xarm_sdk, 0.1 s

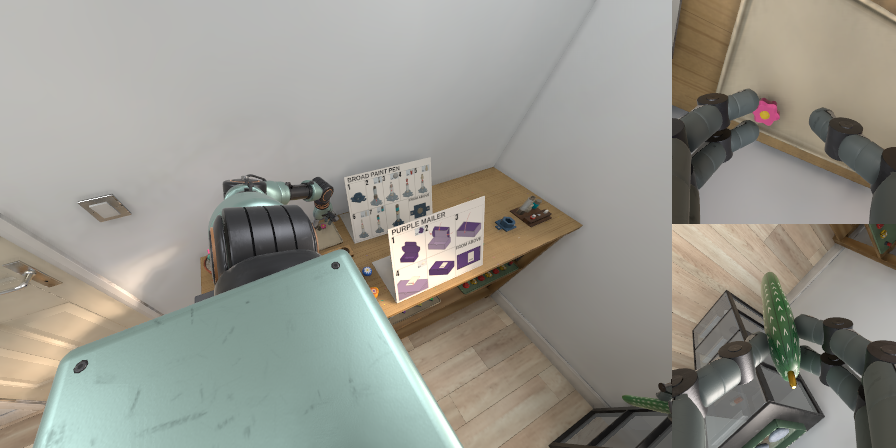R 676 -176 276, 42 11 -90, 60 71 37, 13, tips 0 -17 145, 12 14 146, -12 13 146. L 308 695 73, 7 15 -99, -93 -35 -11, 33, tips 0 26 146, 12 -24 147, -12 -24 147. Base. Head 66 49. Camera 86 74 823, 27 60 -75, 91 -41 0
right.set_servo_cartesian([675.9, -176.4, 275.9, 157.9, 13.6, 134.3])
right.set_gripper_position(85)
right.move_thumb(0.0, -16.5, 144.6)
right.move_index(11.5, 13.6, 146.0)
right.move_middle(-11.5, 12.9, 146.1)
left.set_servo_cartesian([308.5, 695.5, 72.8, -173.4, 6.6, -68.8])
left.set_gripper_position(221)
left.move_thumb(0.0, 25.5, 145.6)
left.move_index(11.5, -24.4, 146.9)
left.move_middle(-11.5, -24.3, 146.7)
base.move(0.0, 0.0, 0.0)
head.move(65.5, 48.5)

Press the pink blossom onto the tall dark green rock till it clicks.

right.set_servo_cartesian([676.0, -176.3, 276.4, 157.9, 13.6, 134.3])
right.set_gripper_position(0)
right.move_thumb(0.0, 10.2, 130.8)
right.move_index(11.5, -7.7, 136.0)
right.move_middle(-11.5, -8.3, 136.2)
left.set_servo_cartesian([310.6, 710.7, 76.1, -174.0, 8.2, -78.4])
left.set_gripper_position(224)
left.move_thumb(0.0, 25.8, 145.7)
left.move_index(11.5, -24.5, 147.1)
left.move_middle(-11.5, -24.9, 146.7)
base.move(0.0, -0.1, 0.0)
head.move(65.4, 48.5)
